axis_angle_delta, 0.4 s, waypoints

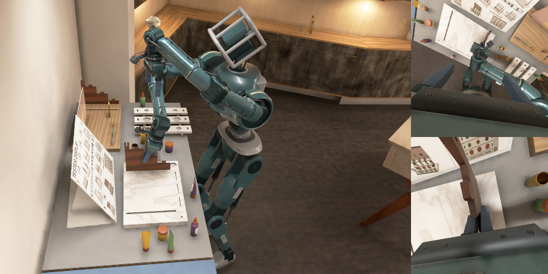R 492 66 68, 33 -9 -94, -26 -96 0, 8. L 466 82 452, 0 0 -100, 0 -100 0, 110. Base. Camera 906 1379 1188, -39 -72 -58, -90 41 10

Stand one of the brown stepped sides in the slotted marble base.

right position: -0.1 -0.1 -0.5; rotation: -0.17 -0.97 0.20 1.5; gripper: 0.0
left position: 0.0 0.0 0.0
base: -0.1 0.0 0.0
